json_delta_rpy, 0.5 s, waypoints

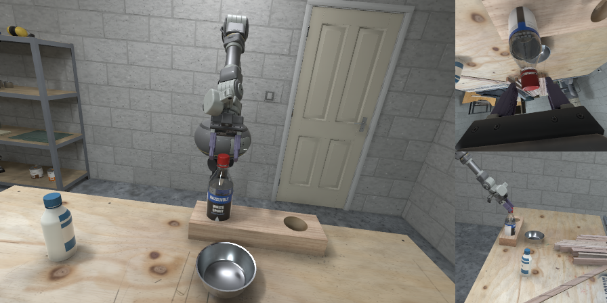R 539 -454 257, 52 -46 -72, 67 74 0, 58. Camera 986 -848 484, -70 63 -34, 64 76 9

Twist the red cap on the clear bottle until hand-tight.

{"arm": {"position": {"x": 1.4, "y": 2.3, "z": -6.2}, "rotation": {"roll": 0.6, "pitch": 22.5, "yaw": 25.9}}}
